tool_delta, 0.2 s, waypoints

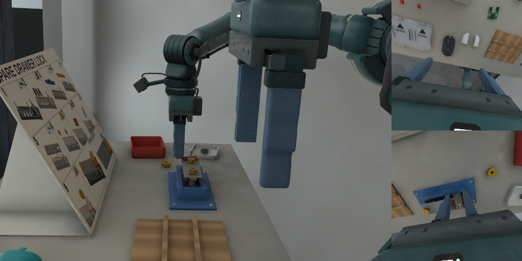R -23 283 936, 0 100 0, -7 0 100, 29. L 58 107 371, 0 100 0, -7 0 100, 110. Base. Camera 360, 1 25 97, 100 -5 0

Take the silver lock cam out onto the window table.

R501501507500500500500 L500500500 B500500500
